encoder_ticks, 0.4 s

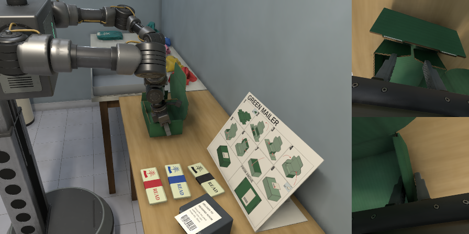R joints 88 8 -123 89 -55 -18 -8, 561 -100 826, 29 -2 -96, -2 -100 2, 20. L joints 86 19 -105 85 -66 0 68, 555 124 878, 2 -14 -99, 100 3 2, 55. Torso joints 776. Base. Camera 296 -1086 1529, 25 82 -52, 96 -26 5
3050,2134,644,3063,1422,1838,1962,20,3025,2268,854,3021,1302,2044,2816,55,776,0,0,2048

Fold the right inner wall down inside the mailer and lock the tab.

3054,2130,621,3120,1427,1650,2015,25,3016,2268,849,3017,1311,2033,2811,55,775,0,0,2048
